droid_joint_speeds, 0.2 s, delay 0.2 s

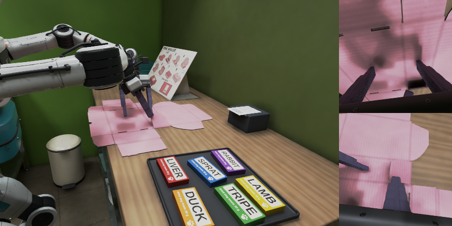R joints 101 24 -96 94 -108 84 82, 577 -103 46, 46 -11 -88, -19 -98 2, 0. L joints 108 9 -126 57 -28 63 108, 568 -9 19, -7 -47 -88, 99 -16 0, 104. Torso joints 267. Base. Camera 224 -789 358, 51 78 -37, 85 -53 5

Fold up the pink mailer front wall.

[0.12, -0.15, 0.07, 0.09, 0.50, 0.35, 1.29, 1.00, 0.01, 0.00, 0.00, 0.00, 0.00, 0.01, 0.00, 0.19, -0.008, 0.000, 0.000, 0.00]
